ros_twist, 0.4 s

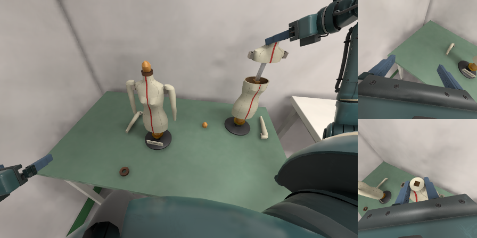R 479 -514 1156, 83 15 -54, 18 -98 1, 36. L 442 314 927, 82 -8 -57, -9 -100 1, 110. Base. Head -21 45. Camera 105 -29 1300, 66 -25 -71, -36 -93 0

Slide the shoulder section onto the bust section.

right_twist: {linear: {x: -0.001, y: 0.001, z: -0.022}, angular: {x: 0.00, y: 0.00, z: 0.00}}
right_gripper: {position: 0.022}
left_twist: {linear: {x: 0.000, y: 0.000, z: 0.000}, angular: {x: 0.00, y: 0.00, z: 0.00}}
left_gripper: {position: 0.110}
cmd_vel: {linear: {x: 0.000, y: 0.000}, angular: {z: 0.000}}
head: {pan: 0.00, tilt: 0.00}
